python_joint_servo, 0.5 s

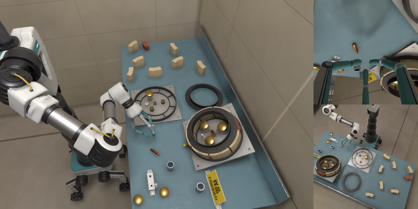R joints 65 40 -111 125 26 -106 92, 487 -218 114, 44 -47 -76, 89 16 42, 23, tips 0 -20 199, 15 9 199, -14 8 198. Torso joints 485. Base. Camera 448 -791 1086, 8 62 -78, 98 -18 -4
arm.servo_j([1.129, 0.702, -1.933, 2.188, 0.459, -1.845, 1.602])
arm.gripper.move(0.023)
arm.move_thumb(0.000, -0.020, 0.199)
arm.move_index(0.015, 0.009, 0.199)
arm.move_middle(-0.014, 0.008, 0.198)
torso.move(0.485)
base.move(0.000, 0.000, 0.000)

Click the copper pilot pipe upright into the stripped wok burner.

arm.servo_j([1.069, 0.706, -2.104, 2.034, 0.278, -1.748, 1.519])
arm.gripper.move(0.027)
arm.move_thumb(0.000, -0.021, 0.199)
arm.move_index(0.016, 0.009, 0.200)
arm.move_middle(-0.017, 0.010, 0.199)
